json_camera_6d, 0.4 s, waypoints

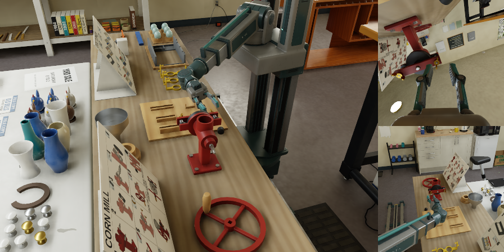R 77 -74 1231, 38 54 -75, 89 -43 14, 38. Base. Camera 771, -1 -82 -58
{"arm": {"position": [0.077, -0.074, 1.231], "rotation": [0.243, 0.726, 0.643, 0.893, -0.427, 0.144], "gripper": 0.038}, "base": [0.000, 0.000, 0.000]}

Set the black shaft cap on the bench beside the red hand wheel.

{"arm": {"position": [0.089, -0.069, 1.247], "rotation": [-0.258, 0.801, 0.540, 0.685, -0.242, 0.687], "gripper": 0.038}, "base": [0.000, 0.000, 0.000]}
